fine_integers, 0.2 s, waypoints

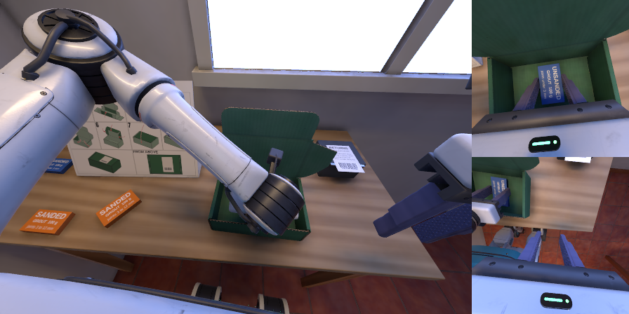R 269 -236 989, 0 0 -100, 0 -100 0, 49. L 369 -19 823, 46 1 -89, 3 -100 0, 57. Base. Head 8 47. Camera 149 11 1244, 68 10 -73, 14 -99 0
26864,-23650,98943,31413,9,-52,4894,36896,-1895,82297,-30447,-396,-7357,5726,0,0,0,1413,8204

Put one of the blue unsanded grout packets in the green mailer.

26872,-23656,98998,31387,-7,3,4894,36866,-1897,82465,-30462,-579,-7291,7626,0,4,3,1410,8200
